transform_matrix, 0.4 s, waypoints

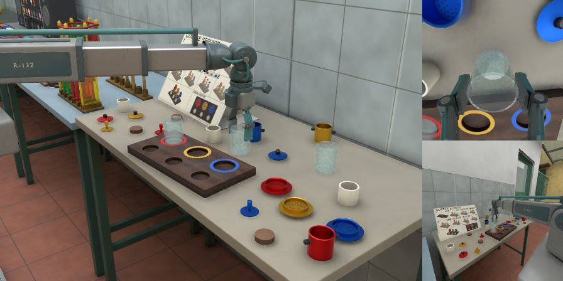R 720 -294 64, 0 0 -100, 0 -100 0, 57. Base. Camera -66 -1235 585, 53 74 -41, 81 -59 -2
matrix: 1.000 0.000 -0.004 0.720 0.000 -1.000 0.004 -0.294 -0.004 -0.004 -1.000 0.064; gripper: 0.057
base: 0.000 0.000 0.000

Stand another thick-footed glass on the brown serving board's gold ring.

matrix: 1.000 0.000 -0.004 0.662 0.000 -1.000 0.004 -0.275 -0.004 -0.004 -1.000 0.113; gripper: 0.049
